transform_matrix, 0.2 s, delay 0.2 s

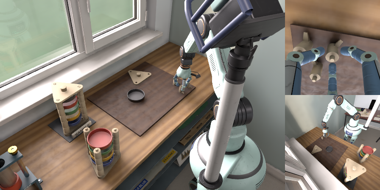R 413 -307 60, 0 -1 -100, 33 95 -1, 39, tips 0 -27 147, 24 14 146, -24 14 146. Base. Camera -195 761 1041, 50 -56 -66, -74 -67 2
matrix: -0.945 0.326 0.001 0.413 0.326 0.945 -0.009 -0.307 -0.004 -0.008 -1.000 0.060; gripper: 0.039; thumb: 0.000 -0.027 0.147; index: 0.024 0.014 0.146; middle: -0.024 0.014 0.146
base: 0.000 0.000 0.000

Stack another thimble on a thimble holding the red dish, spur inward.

matrix: -0.945 0.326 0.003 0.413 0.326 0.945 -0.011 -0.307 -0.006 -0.009 -1.000 0.046; gripper: 0.023; thumb: 0.000 -0.019 0.146; index: 0.017 0.010 0.146; middle: -0.016 0.010 0.146
